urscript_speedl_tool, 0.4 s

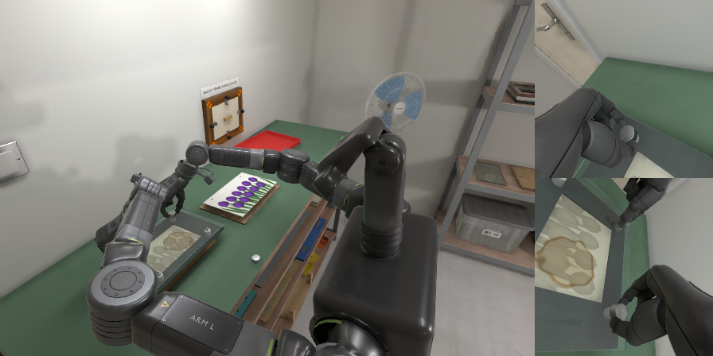R -307 576 765, -14 98 16, -75 0 -66, 10, tips 16 29 124, 15 63 126, 7 45 63, -10 42 56, -22 42 51. L -399 576 587, -9 98 17, 89 0 45, 11, tips 15 -29 124, 15 -64 125, 7 -45 64, -10 -43 57, -22 -42 52. Base. Camera 652, 1 50 87, 100 -1 0

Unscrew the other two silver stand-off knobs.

speedl(in_tool([-0.001, -0.001, -0.002, -0.20, -0.03, -0.83]), a=5) # right
rq_move(234) # right
set_thumb([0.001, -0.037, 0.010]) # right
set_index([-0.006, 0.040, 0.010]) # right
set_middle([0.000, 0.000, 0.000]) # right
set_ring([0.000, 0.000, 0.000]) # right
set_little([0.000, 0.000, 0.000]) # right
speedl(in_tool([0.001, -0.001, -0.002, 0.19, 0.07, -0.85]), a=5) # left
rq_move(228) # left
set_thumb([-0.003, 0.016, 0.003]) # left
set_index([-0.003, -0.014, 0.003]) # left
set_middle([0.000, 0.000, 0.000]) # left
set_ring([0.000, 0.000, 0.000]) # left
set_little([0.000, 0.000, 0.000]) # left
set_base([0.000, 0.000, 0.000])
